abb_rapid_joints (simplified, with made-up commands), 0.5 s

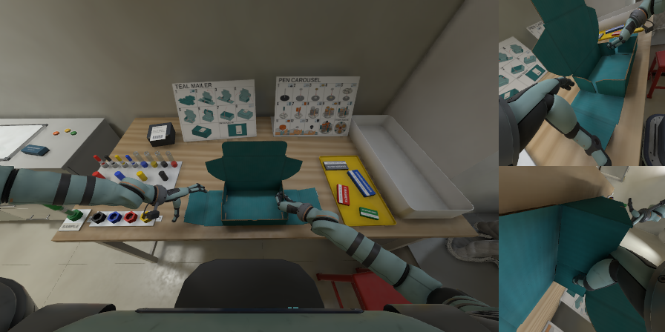R joints 5 40 -42 106 25 -14 -58, 417 -137 49, 88 2 -47, -2 100 0, 0, tips 11 34 104, 16 43 105, 1 44 106. L joints 70 76 -112 117 40 -3 61, 348 208 100, -21 -30 -93, -80 60 -1, 81, tips 13 31 89, 17 -110 90, 4 -111 91. Torso joints 340. Base. Head 0 49. Camera 89 1 664, 62 0 -78, 0 -100 0
T_ROB_R: MoveAbsJ [5.0,40.3,-41.8,106.0,25.4,-14.2,-58.5], v10, fine, tool0;
T_ROB_R: g_MoveTo 0.0;
T_ROB_R: Set_thumb [11.4,34.1,103.9];
T_ROB_R: Set_index [16.4,43.4,104.7];
T_ROB_R: Set_middle [0.9,44.0,105.6];
T_ROB_L: MoveAbsJ [70.1,76.2,-112.0,116.6,40.0,-2.8,61.5], v10, fine, tool0;
T_ROB_L: g_MoveTo 80.6;
T_ROB_L: Set_thumb [12.5,31.3,88.7];
T_ROB_L: Set_index [17.3,-109.9,89.6];
T_ROB_L: Set_middle [3.5,-110.7,90.5];
Set_torso [340.1];
Set_base [0.0,0.0,0.0];
Set_head [0.1,49.3];

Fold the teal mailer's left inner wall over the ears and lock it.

T_ROB_R: MoveAbsJ [4.5,39.7,-41.7,104.9,24.3,-12.7,-59.4], v10, fine, tool0;
T_ROB_R: Set_thumb [18.9,63.2,87.9];
T_ROB_R: Set_index [16.5,26.4,96.2];
T_ROB_R: Set_middle [3.9,32.0,98.6];
T_ROB_L: MoveAbsJ [66.1,81.2,-117.1,107.1,40.0,18.4,62.6], v150, fine, tool0;
T_ROB_L: Set_thumb [12.7,30.6,89.2];
T_ROB_L: Set_middle [3.6,-110.7,90.5];
Set_base [0.0,0.1,0.0];
